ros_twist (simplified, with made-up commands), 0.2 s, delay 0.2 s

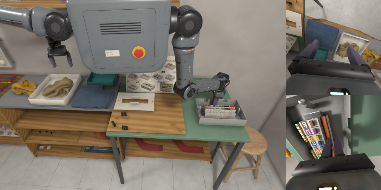R 236 -573 74, -1 0 -100, 99 -10 -1, 13. L 310 436 378, 0 0 -100, 0 100 0, 94. Base. Camera -668 -65 926, 77 0 -64, -2 -100 -3

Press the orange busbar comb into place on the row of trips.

right_twist: {linear: {x: -0.001, y: 0.003, z: -0.013}, angular: {x: 0.00, y: 0.00, z: 0.00}}
right_gripper: {position: 0.013}
left_twist: {linear: {x: 0.000, y: 0.000, z: 0.000}, angular: {x: 0.00, y: 0.00, z: 0.00}}
left_gripper: {position: 0.094}
cmd_vel: {linear: {x: 0.000, y: 0.000}, angular: {z: 0.00}}
